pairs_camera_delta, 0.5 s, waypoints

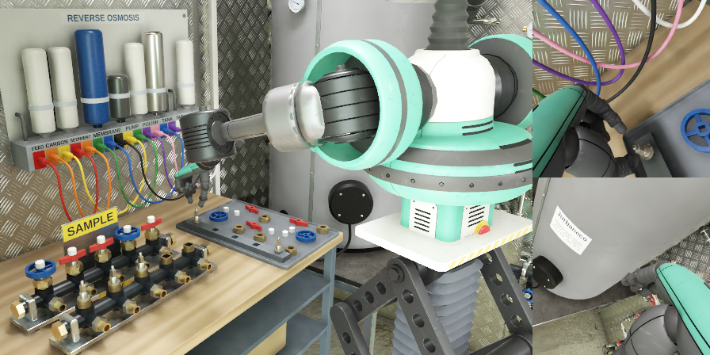R 448 -302 1241, -1 95 31, -13 -31 94, 96, tips 15 -12 123, 21 106 124, 4 106 125, -13 107 122, -28 104 102. L -197 64 1387, -2 95 32, 79 21 -58, 14, tips 15 -27 124, 15 -68 126, 6 -43 74, -10 -41 66, -21 -39 59. Base. Camera 597, 1 -95 -32

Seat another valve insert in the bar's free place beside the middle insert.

R: position x=+0 y=+0 z=+0 | L: position x=+0 y=+29 z=+9 rotation rx=+0.0 ry=-0.4 rz=-0.2 grip=-1 thumb thumb_x=+0 thumb_y=+0 thumb_z=+0 index index_x=+0 index_y=+0 index_z=+0 middle middle_x=+0 middle_y=+0 middle_z=+0 ring ring_x=+0 ring_y=+0 ring_z=+0 little little_x=+0 little_y=+0 little_z=+0 | base forward=+0 left=+0 turn_left=+0.0
